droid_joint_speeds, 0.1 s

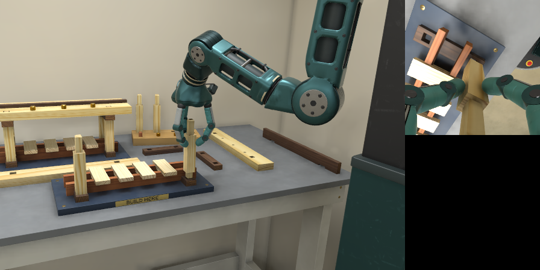R joints -27 -3 119 -23 -83 -146, 385 110 134, 0 1 -100, -98 19 0, 23, tips 0 -18 152, 18 11 151, -17 10 152. Torso joints 812. Base. Camera -385 638 425, 77 -57 -28, -58 -81 5

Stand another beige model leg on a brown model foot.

[0.00, 0.01, -0.03, 0.00, 0.03, 0.01, 0.95, 0.000, 0.000, 0.000, 0.000, 0.000, 0.000, 0.000, 0.000, 0.000, 0.000, 0.000, 0.000, 0.00]
